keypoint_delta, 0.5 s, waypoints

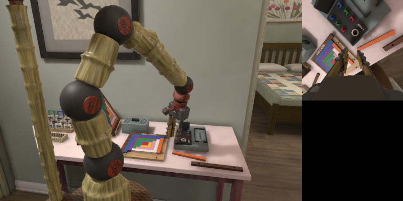R 103 507 906, -12 98 15, 61 19 -77, 30. Base. Camera 596, 0 33 94, 100 1 0

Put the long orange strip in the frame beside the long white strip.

R534494479553508495501497473 B500500500
